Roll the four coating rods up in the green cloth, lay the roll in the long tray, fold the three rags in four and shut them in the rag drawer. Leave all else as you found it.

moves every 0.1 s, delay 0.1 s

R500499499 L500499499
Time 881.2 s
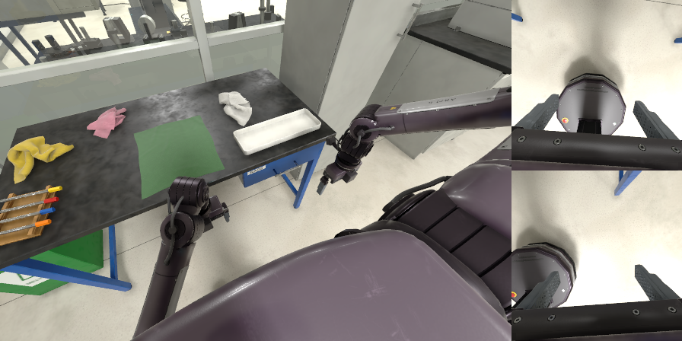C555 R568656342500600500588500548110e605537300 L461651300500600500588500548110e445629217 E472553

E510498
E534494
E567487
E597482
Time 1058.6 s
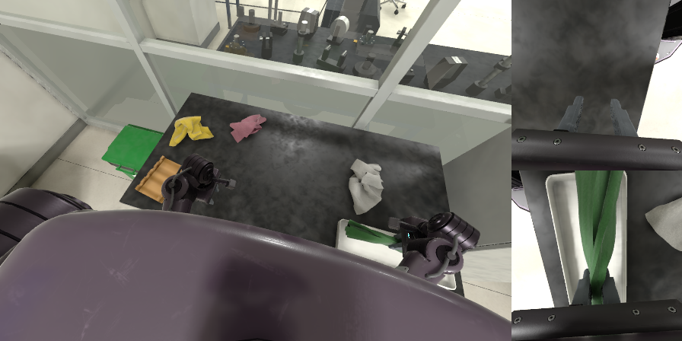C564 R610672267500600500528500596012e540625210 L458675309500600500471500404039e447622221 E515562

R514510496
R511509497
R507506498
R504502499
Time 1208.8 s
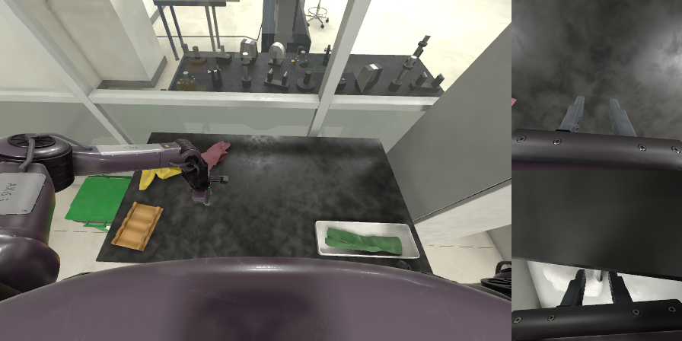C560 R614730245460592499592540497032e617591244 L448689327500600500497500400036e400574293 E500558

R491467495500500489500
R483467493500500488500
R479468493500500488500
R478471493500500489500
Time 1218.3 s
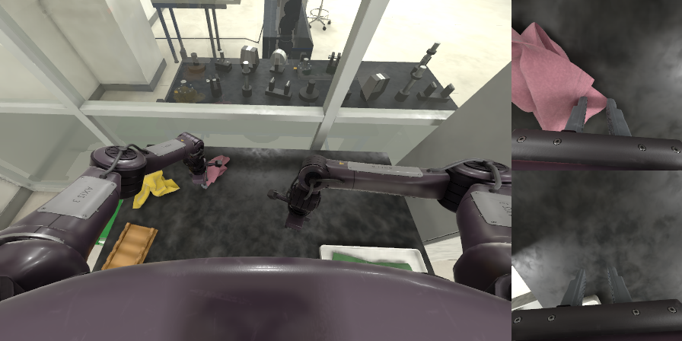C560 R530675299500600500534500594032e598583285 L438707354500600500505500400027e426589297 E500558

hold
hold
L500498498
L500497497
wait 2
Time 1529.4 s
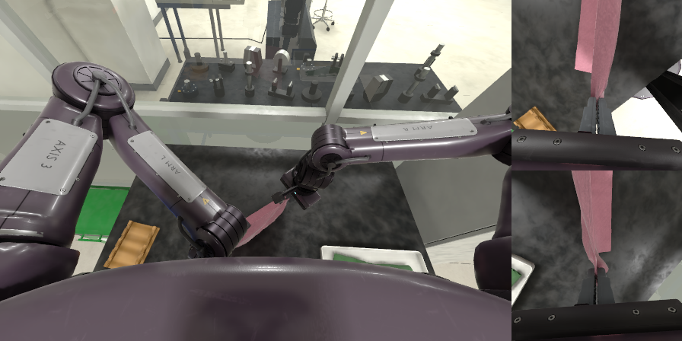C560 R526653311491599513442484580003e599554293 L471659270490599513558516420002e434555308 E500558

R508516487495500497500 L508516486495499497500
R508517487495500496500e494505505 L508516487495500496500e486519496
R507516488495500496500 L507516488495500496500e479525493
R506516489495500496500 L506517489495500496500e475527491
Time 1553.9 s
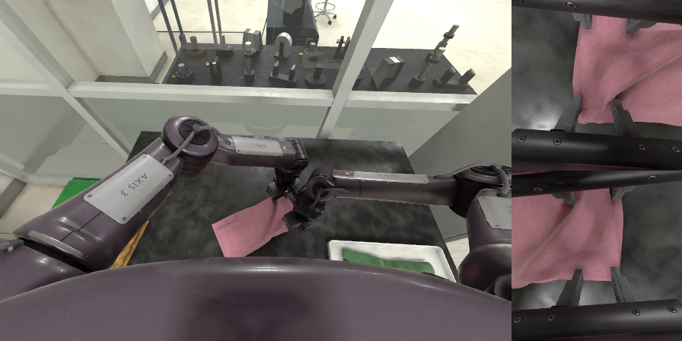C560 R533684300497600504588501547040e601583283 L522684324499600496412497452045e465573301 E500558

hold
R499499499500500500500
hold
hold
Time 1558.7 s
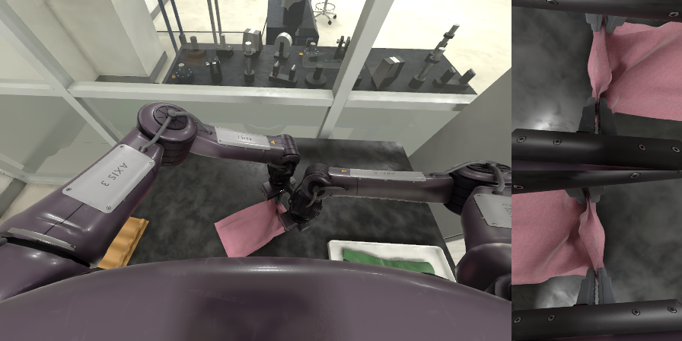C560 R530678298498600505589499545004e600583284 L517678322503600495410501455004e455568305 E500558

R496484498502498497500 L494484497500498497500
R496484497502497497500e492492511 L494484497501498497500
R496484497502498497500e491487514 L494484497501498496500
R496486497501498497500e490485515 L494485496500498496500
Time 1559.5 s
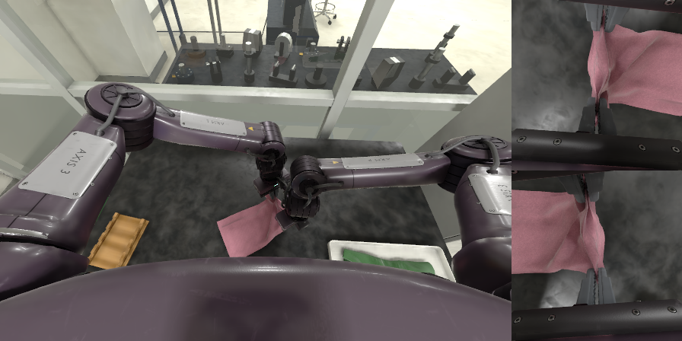C560 R527665296505599511587490549004e593575293 L514665320512599497414509451004e441561307 E500558

hold
hold
hold
hold
R497497498500500499500e494496505 L497497499500500499500
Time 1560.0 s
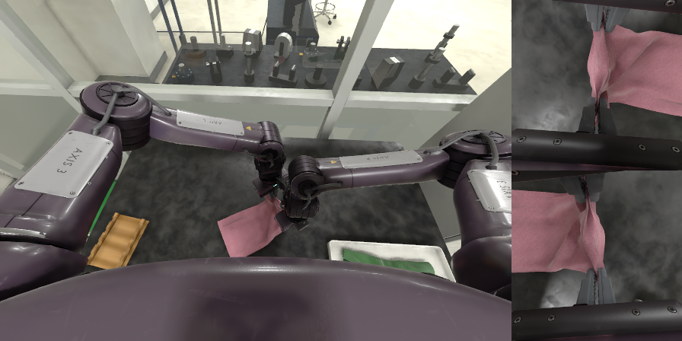C560 R527665296505599511586490550004e592573294 L513665319513599497414510450004e440561307 E500558

R495494497501499499500e491492508 L495494498
R491490496501498499500e487488511 L491490496501499498500
R488486494501498498500e481484515 L488486495501498498500
R486483493502498498500e476480516 L485483494501497498500
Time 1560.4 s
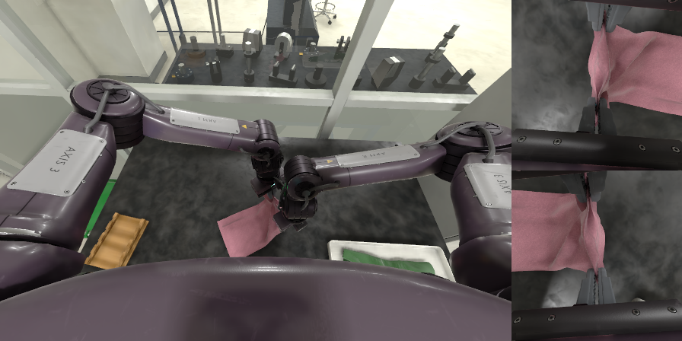C560 R525662295506599512585489551004e588570297 L511662319514599498414511450004e436559307 E500558

R486481493502498498500e474477515 L484481493501497498500
R486480493501497497500e472477514 L484479494501498497500
R487479494501497497500e473474512 L485479494501498497500
R488479495502497498500e475471509 L486479494501497498500
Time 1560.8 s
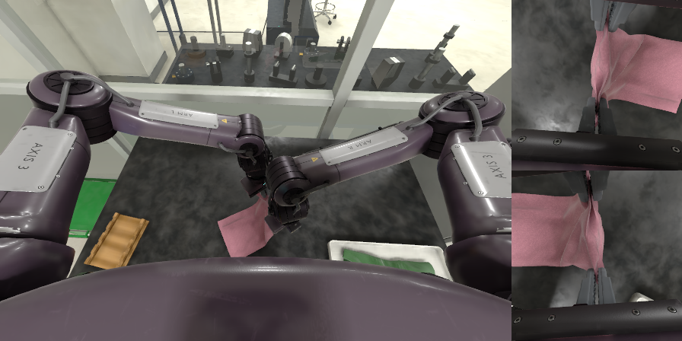C560 R518653293509598515583484554004e574557305 L504653316519598500417516446004e423554306 E500558

R489478495502497498500e476472506 L486479494501497498500
R491478497502498498500e478472503 L487478494501497497500
R492478498501497498500e482469500 L488478495501497497500
R492477499502495498500e483467498 L489477495501496498500
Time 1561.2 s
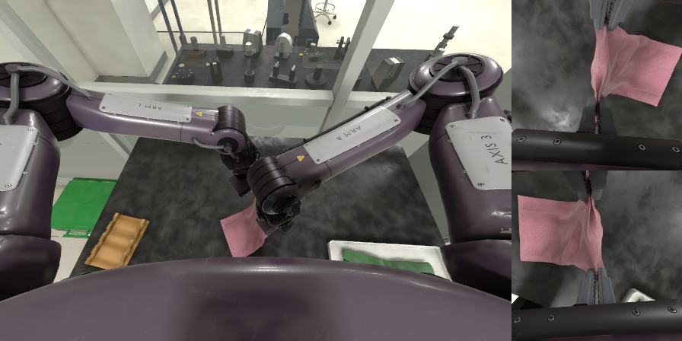C560 R514643292511598519580480557004e564544307 L498643314522597503421520443004e413549302 E500558

R493475500503494497500e483465496 L489475495502494498500
R494474500502494497500e484461492 L489474495503493497500
R494472500502493497500e486457487 L489472495503493497500
R495472500503493497500e488458485 L489472495503493497500
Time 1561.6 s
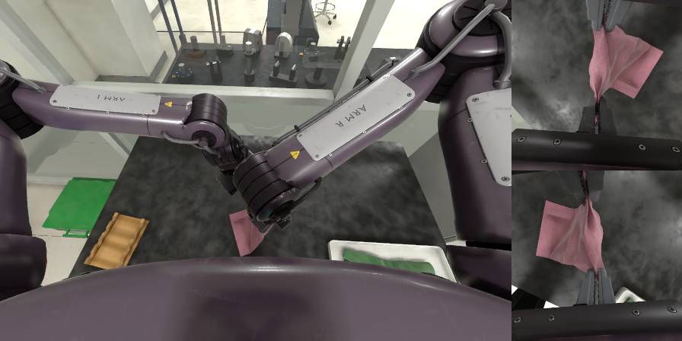C560 R511634292513597522574475562004e558531305 L494634312525596508426525437004e406546298 E500558

R496473501503493497500e491464483 L491473495503493497500
R497475501503493497500e494467483 L493475497502493497500
R498478501502493497500e495471482 L494479498502493498500
R499483502502492498500e499479486 L496483499503492498500
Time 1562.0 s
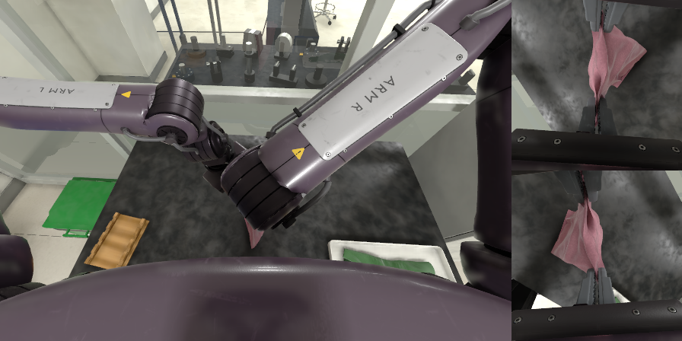C560 R509622293515595528566469569004e553514298 L489622311529595515435531431004e398541293 E500558

R500487502503491498500 L498487500503491498500
R500489502503491498500 L499488501503491498500
R500490503503490499500 L499489501503490499500
R501490505503490500500 L498491500502489500500
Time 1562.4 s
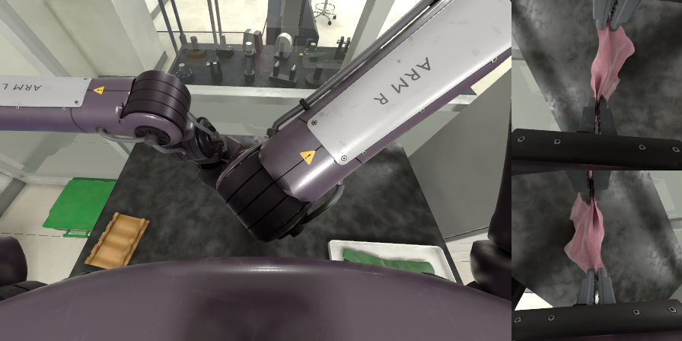C560 R509616294514593534555464575004e553507293 L488616311529593523445536425004e395538290 E500558

R501491506502490499500 L499491500502489499500
R501491507502489499500 L500491501503490499500
R501491508503489499500 L499491501503490500500
R501492509503490499500 L499492501503489500500e506490503
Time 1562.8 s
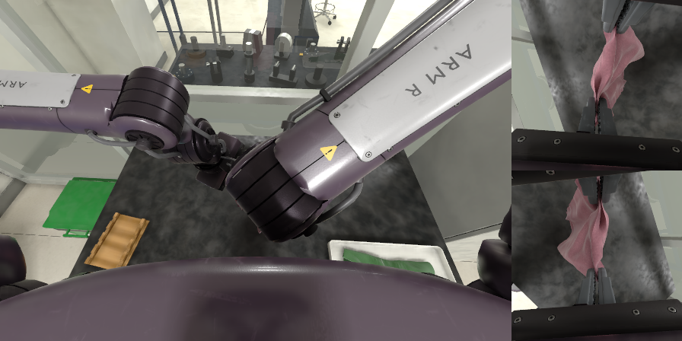C560 R508612297509592539542461582004e557505291 L487612312526592531458539418004e397536291 E500558

R502493510503490499500 L499493500502489499500e506491502
R502493511503489499500 L499493500502490499500e506492502
R502494512503489500500 L499493501503490499500e509487501
R503495513503490500500 L499495501503489499500e511481500
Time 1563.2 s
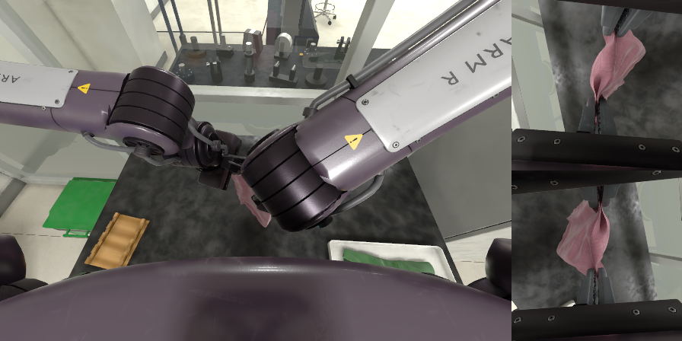C560 R509609302504590544527456586004e562503289 L486608313522590538473543414004e400532292 E500558

R504495513503490499500 L500495501503489499500e513479499
R504495513502490499500 L499495501502490500500e514480499
R504496513502490499500e523508501 L499496501502490500500e514485501
R504497514503491499500e521510502 L500497502502490499500e513489502
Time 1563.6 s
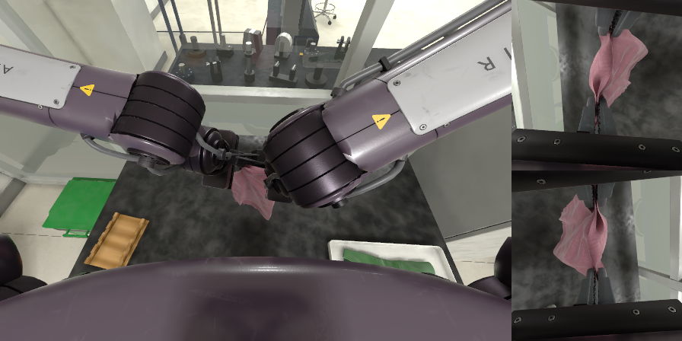C560 R510606309497588548513453587004e571504287 L485606314516588544487547412004e405523291 E500558

R504499512503492499500e518508501 L499499502502492499500
R502499508502494500500e513505499 L499499501502494500500e509491500
R501499503501497500500 L499499499501497500500e508490498
Le503494498
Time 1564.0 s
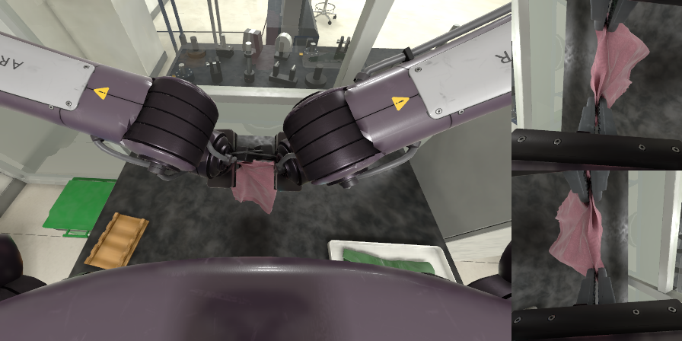C560 R511606314492586550501450587004e578507287 L484606315511587549499549413004e410518292 E500558

R500499499500499500500 L500499498500499500500
hold
hold
hold
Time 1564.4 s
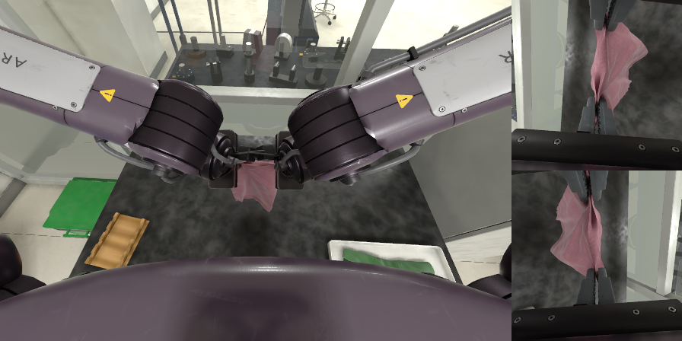C560 R512606315491586550500450587004e579507287 L484606315510586549500549413004e412516292 E500558

hold
hold
R500499498 L501499498
hold
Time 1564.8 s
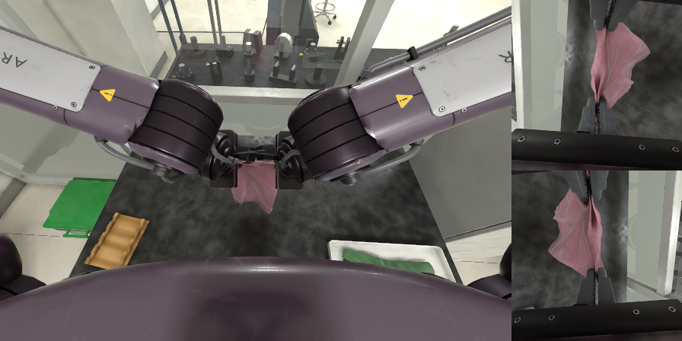C560 R512606315491586550500450587004e579507287 L484606315510587549500549413004e412516291 E500558

hold
hold
hold
hold
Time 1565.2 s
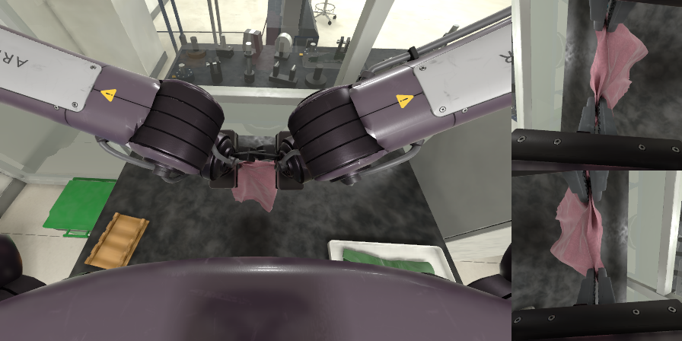C560 R512606315491586550500450587004e579507287 L485606315510587549500549413004e412516291 E500558

hold
hold
hold
B500499496
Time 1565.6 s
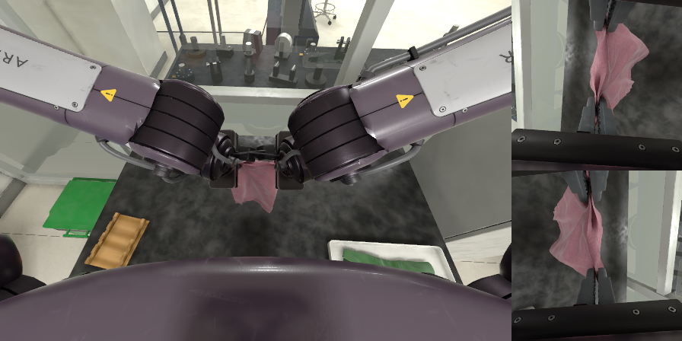C560 R512606315491586550500450587004e579507287 L485606315510587549500549413004e412516291 E500558

B499499490
R501500498 B499498484
B499497478
B499495471
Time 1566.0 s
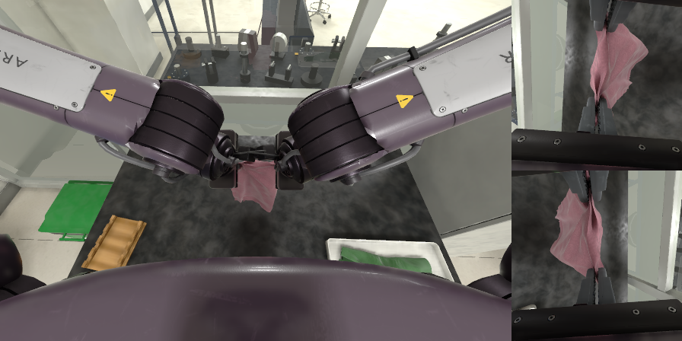C560 R512606314491586550500450587004e580507287 L485606315510587549500549413004e412516291 E500558

B498495464
B497494458
B497493453
B497493448
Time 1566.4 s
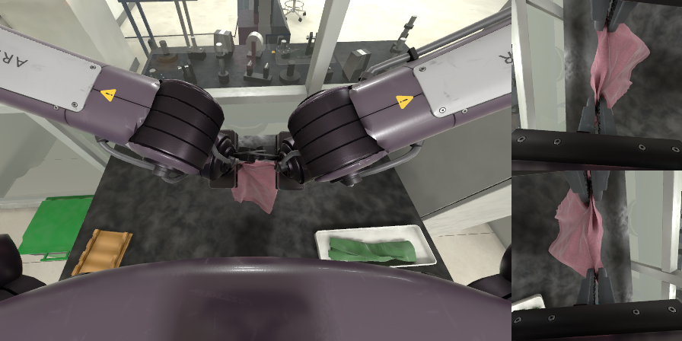C560 R512606314491586550500450587004e579507287 L485606315510587549500549413004e412516291 E500558

B497492443
B496491438
B496491434
B496490430
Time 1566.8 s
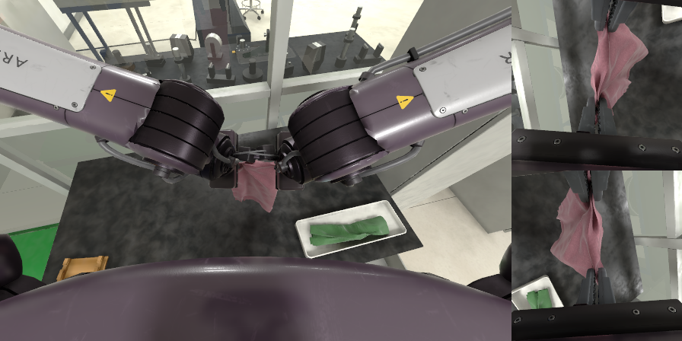C560 R512606314491586550500450587004e580507287 L485606315510587549500549413004e412516291 E500558

B495490427
B495489424
B495489422
B495489420
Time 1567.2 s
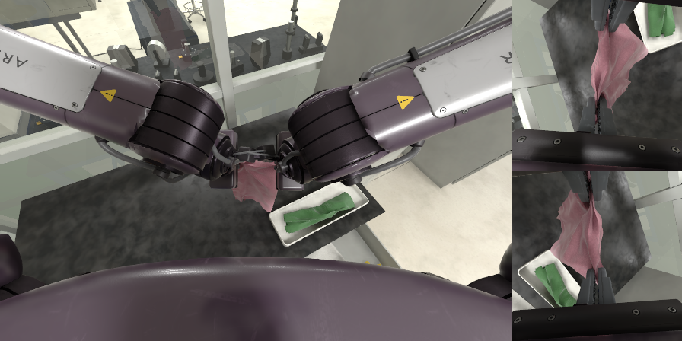C560 R512606314491586550500450587004e579507287 L485606315510587549500549413004e412516291 E500558

R500499499 B495489419
B495489418
B495489418
B494488418
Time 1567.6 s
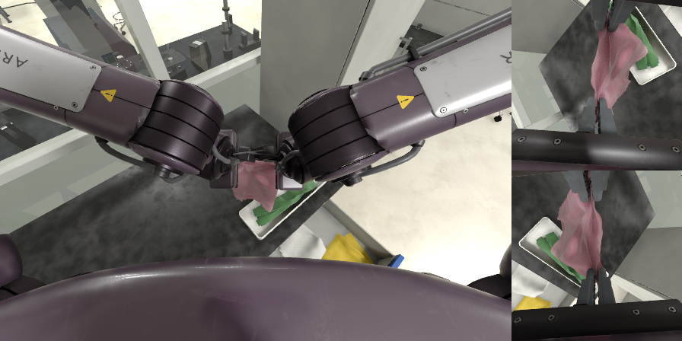C560 R512606314491586550500450587004e579507287 L485606315510587549500549413004e412516291 E500558

B495488419
B495489421
B495490422
B495490425
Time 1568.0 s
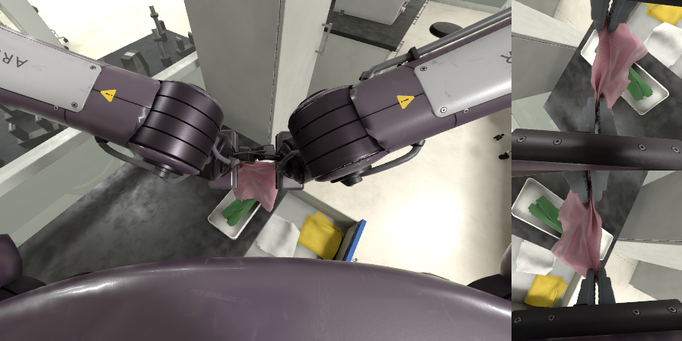C560 R512606314491586550500450587004e579507287 L485606315510587549500549413004e412516291 E500558

B496490428
B496490432
B496491436
B496491440
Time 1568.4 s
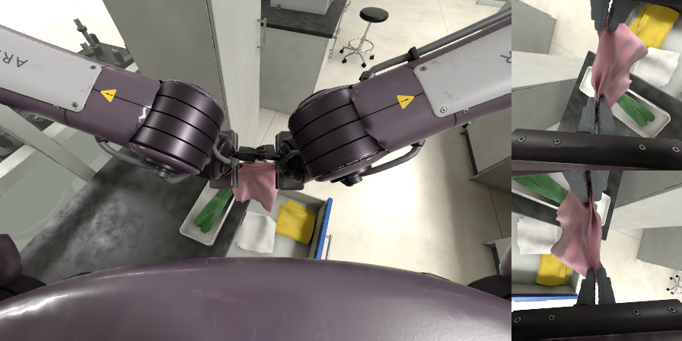C560 R512606314491586550500450587004e581507285 L485606315510587549500549413004e414516293 E500558

B497492444
B497493450
B497494455
B498495461
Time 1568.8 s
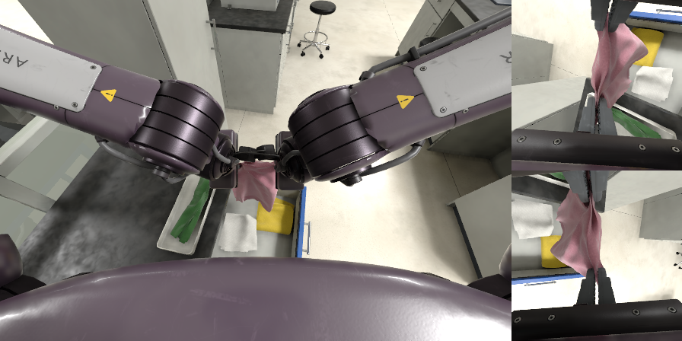C560 R511606314491586550500450587004e579507287 L485606315510587549500549413004e412516291 E500558

B498495467
L499500499 B498496474
B499497480
B500498486
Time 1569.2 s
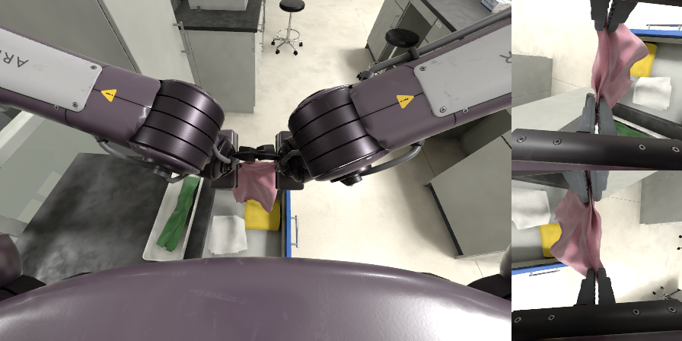C560 R511606315491586550500450587004e580507287 L485606315510587549500549413004e412516292 E500558

B500499493
L499500499500501500500
hold
L499499498
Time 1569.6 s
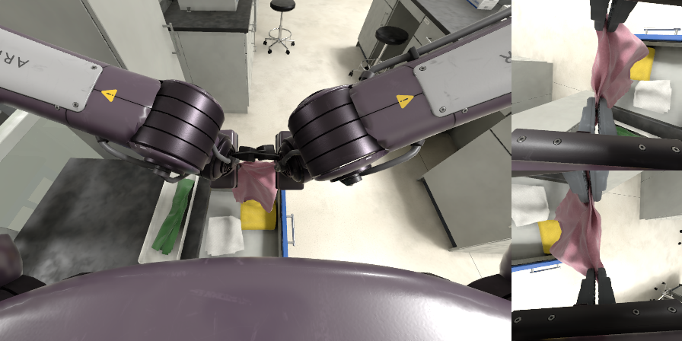C560 R512606315491586550500450587004e579507287 L485606315510587549500549413004e412516291 E500558

hold
hold
hold
hold
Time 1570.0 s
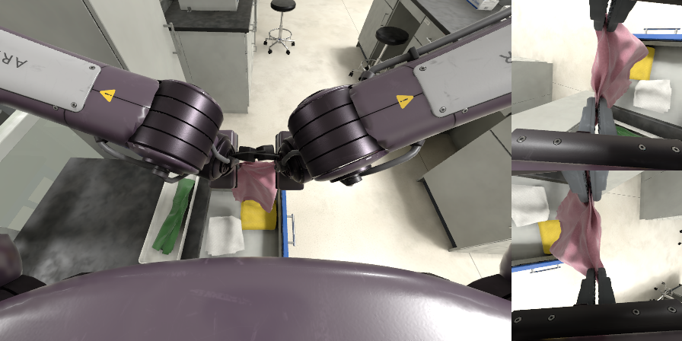C560 R512606315491586550500450587004e579507287 L485606315510587549500549413004e412516291 E500558

hold
hold
hold
hold
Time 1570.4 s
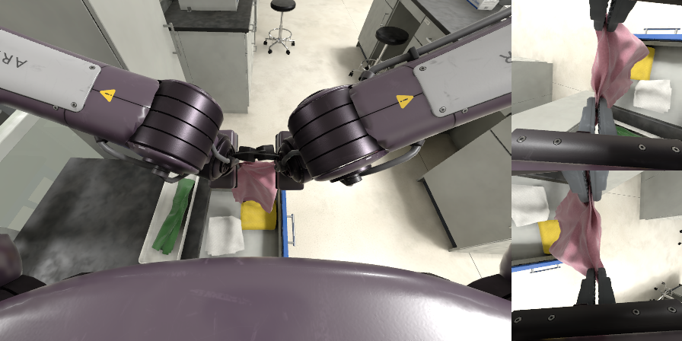C560 R512606315491586550500450587004e579507287 L485606315510587549500549413004e412516291 E500558

hold
hold
R500502499 L500502499
R501504499 L501504499
R501508499 L501508500
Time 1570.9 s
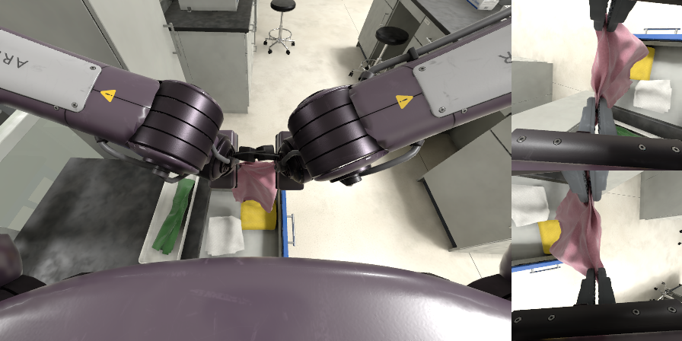C560 R512606315491586550500450587004e579507287 L485606315510587549500549413004e412517292 E500558

R502513499499501500500 L502512500499501500500
R502516500 L502516500
R502517500499501500500 L502518500499501500500
R502518500498501500500 L502519500499501500500
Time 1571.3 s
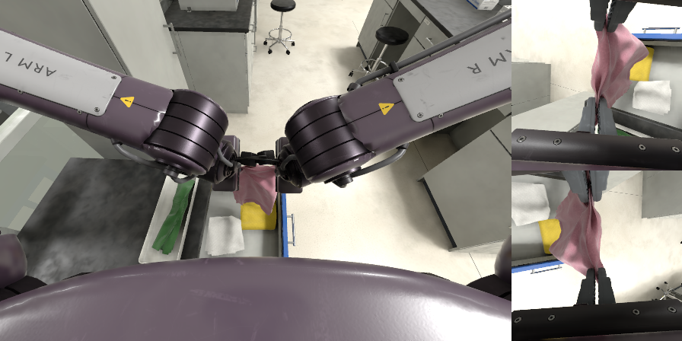C560 R512612315492587549501451587004e578510290 L485612316511587548499548412004e413520294 E500558

R502518500 L502519500499501500500
R502518500499501500500e497510508 L502518500499501500500
R502518500499501500500e496511508 L502518500499501500500
R502518500499501500500e498511508 L502518500499501500500
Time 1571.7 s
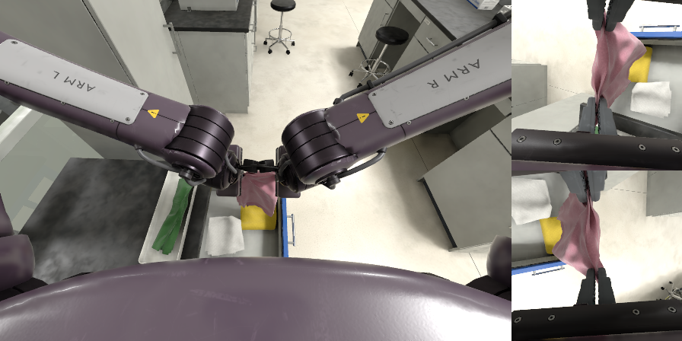C560 R513620315492588547502453588004e576515294 L486621316511588546498547412004e415525297 E500558

R502518499499501500500 L502518500499501500500
R502518499499501500500 L502518500499501500500e503510505
R502518500499501500500 L501519499499501500500e503510504
R501518500499501501500 L502518500499501500500
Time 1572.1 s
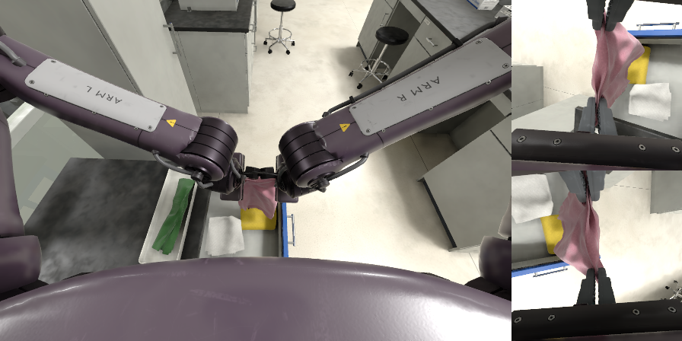C560 R514629316493589546503454589004e575520298 L487629317512589544497545411004e417530300 E500558

R501518499498501500500 L502518499499501500500
R502517500 L501518499499501500500
R501517499499500500500 L501519500499500500500
R501517500499500501500e499510504 L501519500499500500500
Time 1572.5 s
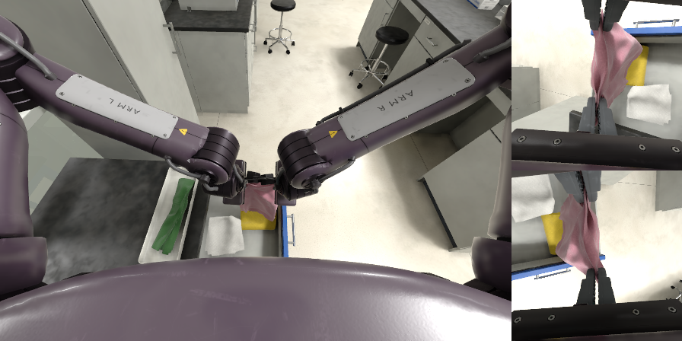C560 R515637316494590544504457590004e574526300 L488638317512589543495544410004e418536302 E500558

R501518500e499513505 L501518499498500500500
R501518499499500500500e506519505 L501518499
R501518498498500500500e510525504 L501519499499500500500
R501518499e512528503 L502519499499500500500
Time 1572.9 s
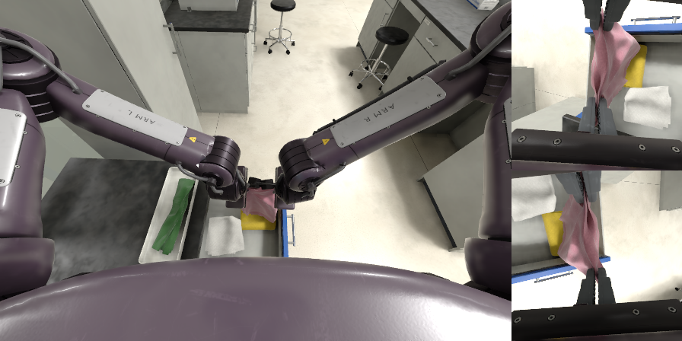C560 R515646316493590542504458591004e574533303 L488647317512590541496542409004e420542304 E500558

R501518499499500500500e511528502 L501519498499501500500
R501517498499500500500e508523501 L501519497498501500500
R500515496499500500500e507519499 L501516497
R500510492499500500500e507519500 L500511492499500500500
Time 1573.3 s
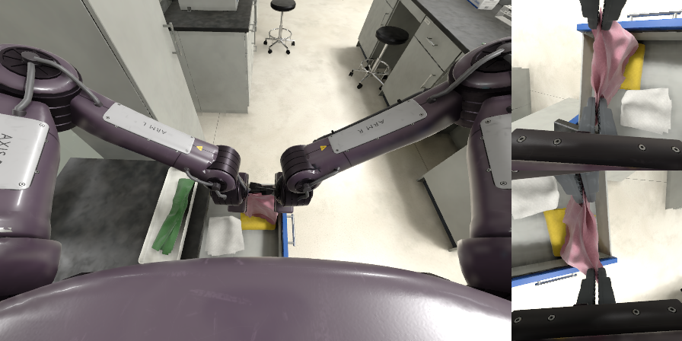C560 R516654316493591540505460592004e578544304 L489656317512591539495540408004e421547305 E500558

R500506487499500500500 L499506487
R499503481 L500503481499500500500
R499502476499500500500 L500502477499500500500
R499502476498500500500 L500502476498500500500e505504502
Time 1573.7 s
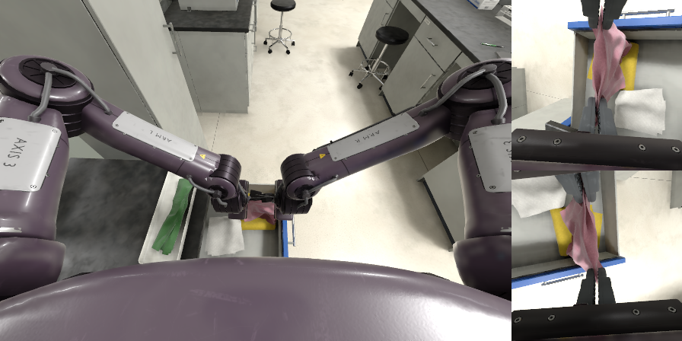C560 R516658311493592539504461592004e579550304 L489660312512592538495538408004e422551305 E500558

R499502478498500500500 L499502478498500500500e505502501
R500502479498500500500 L499502480498500500500
R500502479497500500500 L500502480497500501500
R500502479497500500500 L500502479497500501500
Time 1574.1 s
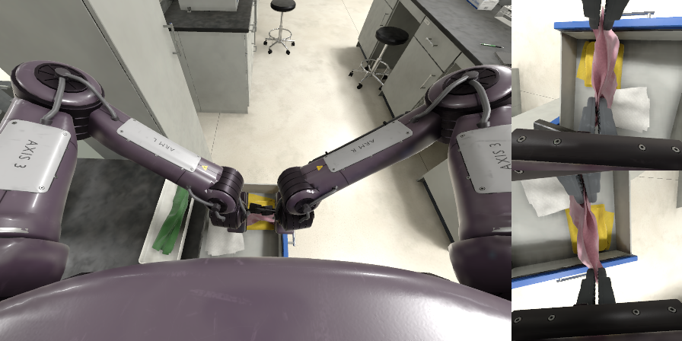C560 R515659302493593536504464593004e577553305 L488661303512593535496536407004e424553306 E500558

R500501479497500500500 L500502479497500500500
R500502479497500500500e495503503 L500502480497500500500
R499503479496500500500 L500502480496500500500
R499503481496500500500 L499502481496500500500e503502500
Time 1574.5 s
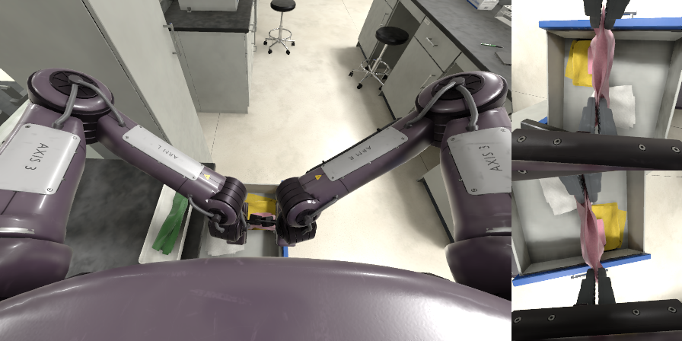C560 R516660293493595532504469595004e575555305 L488662294512594531496531405004e426556306 E500558

R499502484497500500500 L500502484496500500500
R500502488498500500500 L500502489
R500501492 L500501493
R500500496499500500500 L500500496499500500500
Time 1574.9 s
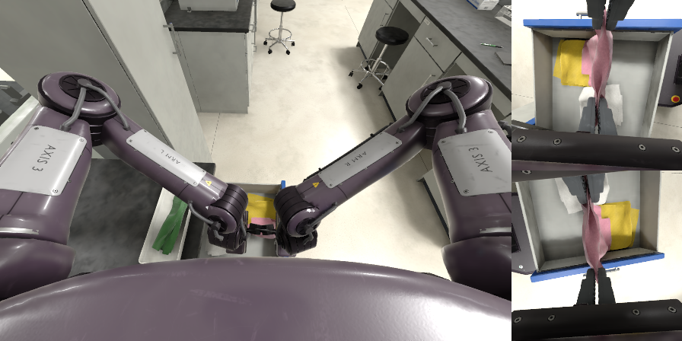C560 R515661286493596527504473596004e573558306 L488663287512596526496526404004e428557307 E500558

hold
hold
hold
hold
hold
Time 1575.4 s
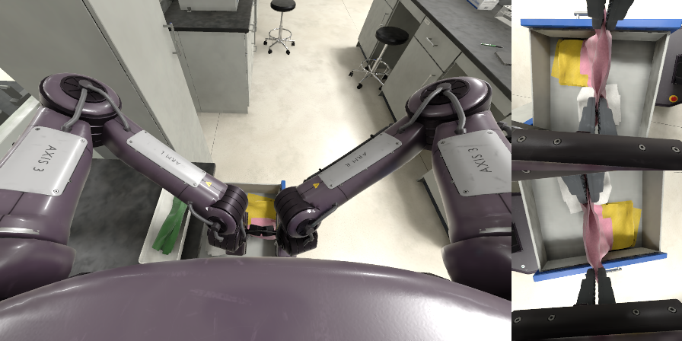C560 R515661285493596526504474597004e573558306 L488663287512596525496526403004e428557307 E500558

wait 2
R499499496 L499500497
R499500493499500500500 L499500494
R499500489498500500500 L499500489498501501500
R499500485498500501500 L499500484497501501500
R498501482497500501500 L499501482497500500500
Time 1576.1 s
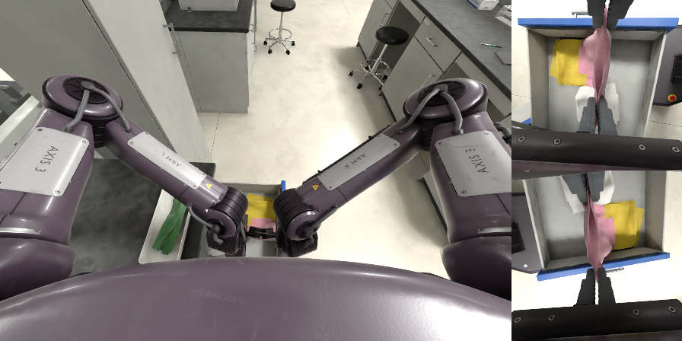C560 R515661283493597524504476597004e573559306 L488663285511596524495524403004e428558307 E500558

R498503481496500500500 L499502482496500500500
R498503483496500500500 L499503483496500500500
R499503485496500500500e498503500 L499504485496500500500e502503499
R499507487496500500500 L499507487496500500500
